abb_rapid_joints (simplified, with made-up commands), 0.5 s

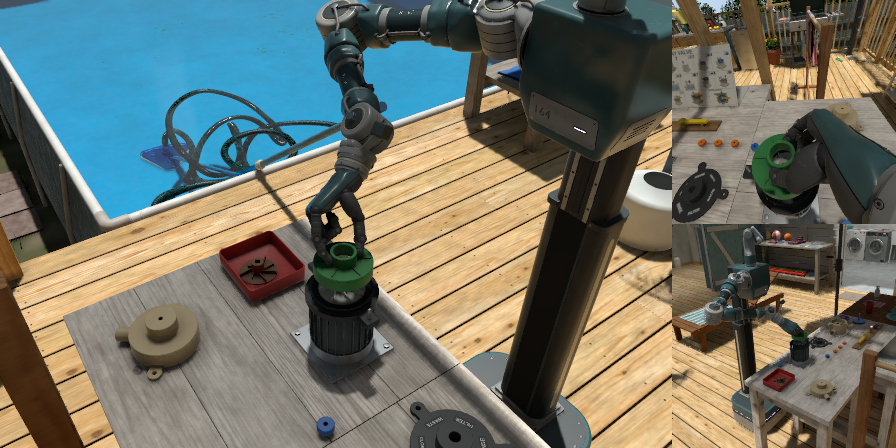R joints 64 66 -88 130 21 -42 117, 481 -74 216, 15 66 -73, 98 -21 0, 23, tips 15 21 124, 15 72 125, 6 45 63, -10 42 56, -22 42 51. Torso joints 781. Base. Camera 908 528 856, -44 -65 -62, -82 57 0
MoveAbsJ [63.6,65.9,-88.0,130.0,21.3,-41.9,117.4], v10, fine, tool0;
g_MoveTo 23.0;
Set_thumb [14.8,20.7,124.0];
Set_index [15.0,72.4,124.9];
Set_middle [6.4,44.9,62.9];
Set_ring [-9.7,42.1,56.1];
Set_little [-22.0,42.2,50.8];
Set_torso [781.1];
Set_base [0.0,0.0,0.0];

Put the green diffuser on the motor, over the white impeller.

MoveAbsJ [63.4,65.1,-88.7,127.5,24.4,-40.1,116.2], v20, fine, tool0;
g_MoveTo 7.5;
Set_thumb [16.9,40.4,119.7];
Set_index [17.4,53.6,119.9];
Set_middle [6.4,45.0,62.9];
Set_ring [-9.7,42.3,56.0];
Set_little [-21.7,42.2,50.7];
Set_base [-0.1,0.0,0.0];
